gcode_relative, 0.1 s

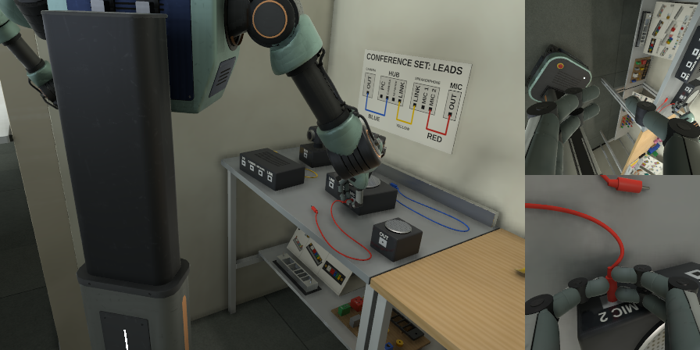R 476 -428 36, 25 19 -95, 80 51 31, 4, tips 0 -12 130, 12 7 131, -12 10 130. L 371 346 180, 13 -57 -81, 59 -62 52, 30, tips 0 24 146, 12 -23 147, -12 -23 147. Base. Camera -711 -373 608, 91 17 -39, 20 -98 3

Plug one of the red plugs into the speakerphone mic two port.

T1 G91 G1 X0.0 Y-0.4 Z0.4 A-3.3 B4.8 C-0.2 S0.0
T2 G91 G1 X0.6 Y0.6 Z-0.4 A0.0 B0.0 C0.0 S30.2
